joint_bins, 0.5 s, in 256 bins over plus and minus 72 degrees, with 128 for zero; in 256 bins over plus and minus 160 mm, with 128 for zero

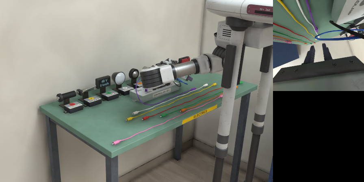R joints -69 81 107 131 -112 -33 -127, 589 -180 96, 3 -86 -51, 100 -2 9, 26. Torso joints 667. Base. Camera -553 1283 732, 68 -63 -37, -67 -74 1

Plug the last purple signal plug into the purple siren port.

129 122 135 123 130 129 130 61 128 128 128 128
